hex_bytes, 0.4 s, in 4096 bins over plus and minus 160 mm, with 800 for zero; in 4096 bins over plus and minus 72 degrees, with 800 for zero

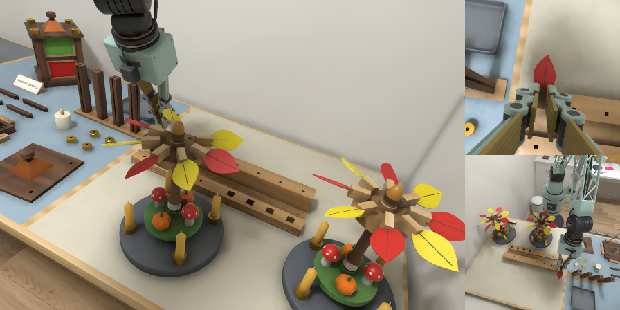R -126 411 714, 16 93 34, 91 0 -42, 11. Camera 512, 9 58 81, 99 -15 0

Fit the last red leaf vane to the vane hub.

84296B5727FA80380CFFF
